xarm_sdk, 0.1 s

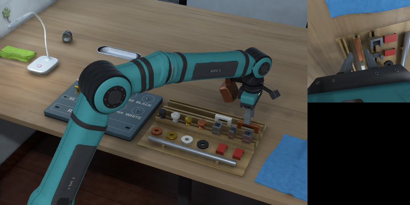R 670 -562 839, 0 0 -100, -99 16 0, 36. Camera -801 -661 1935, 78 24 -58, 28 -96 -2
arm.set_servo_cartesian([669.8, -561.9, 838.9, -179.8, -0.1, -99.5])
arm.set_gripper_position(277)

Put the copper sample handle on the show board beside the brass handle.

arm.set_servo_cartesian([669.6, -562.5, 820.2, -179.8, -0.1, -99.5])
